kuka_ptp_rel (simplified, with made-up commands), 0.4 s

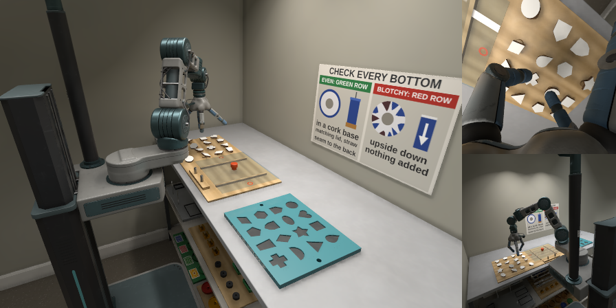R joints -1 -54 19 101 -1 60 -22, 445 317 143, -1 0 -100, 22 97 0, 37, tips 0 -28 157, 124 0 138, 0 28 158, -124 0 138. Torso joints 588. Base. Camera 25 -924 558, 39 83 -40, 90 -43 -1

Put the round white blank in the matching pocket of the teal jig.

PTP_REL {A1 4.60, A2 -4.82, A3 -6.51, A4 9.33, A5 -2.63, A6 -5.75, A7 -0.44}
